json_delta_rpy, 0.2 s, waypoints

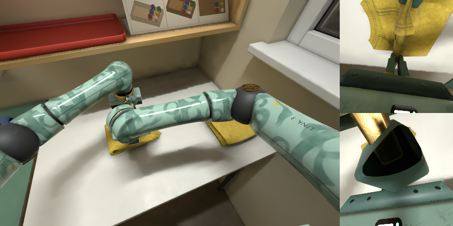R 487 74 854, 47 7 -88, 12 -99 -2, 7. L 600 95 852, 19 5 -98, -13 99 3, 9. Base. Head -9 49. Camera 165 -11 1317, 65 -10 -75, -15 -99 0

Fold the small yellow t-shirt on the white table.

{"right": {"position": {"x": 4.5, "y": -14.1, "z": -8.6}, "rotation": {"roll": 1.5, "pitch": -0.2, "yaw": 1.5}, "grip": 0.06}, "left": {"position": {"x": 4.9, "y": -12.1, "z": -9.6}, "rotation": {"roll": 1.6, "pitch": 0.3, "yaw": 1.5}, "grip": 0.06}, "base": {"forward": 0.0, "left": -0.1, "turn_left": 0.0}}
